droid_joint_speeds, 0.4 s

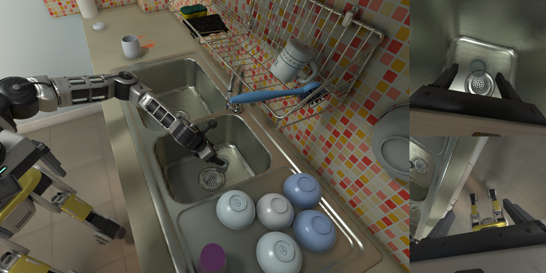R joints 129 13 -90 91 -52 97 -99, 341 12 1151, 0 0 -100, 0 -100 0, 110. L joints 55 58 -68 83 40 -69 78, 546 453 809, 40 39 -83, 71 -70 1, 85. Torso joints 377. Camera 688 -42 1524, -23 60 -76, 94 35 -1

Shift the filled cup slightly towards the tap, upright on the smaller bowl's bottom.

[0.00, 0.00, 0.00, 0.00, 0.00, 0.00, 0.00, 0.00, 0.01, -0.11, -0.12, -0.18, 0.05, 0.09, 0.01, 0.23, 0.000]
